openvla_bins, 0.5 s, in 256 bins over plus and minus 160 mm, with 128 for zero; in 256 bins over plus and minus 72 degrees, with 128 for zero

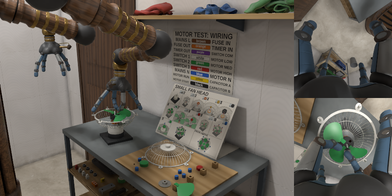R -154 64 1452, -6 98 17, -45 -18 87, 15, tips 0 -17 164, 132 0 169, 0 18 163, -132 0 169. L -570 -163 1663, 1 96 28, 77 17 -62, 195, tips 0 110 179, 110 0 179, 0 -110 179, -110 0 179. Base. Camera 634, -1 -96 -28

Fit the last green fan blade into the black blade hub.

166 138 57 131 152 134 25 128 128 128 133 128 123 128 128 128 122 128 123 128 128 128 128 128 128 255 128 128 128 128 128 128 128 128 128 128 128 128 128 128 128
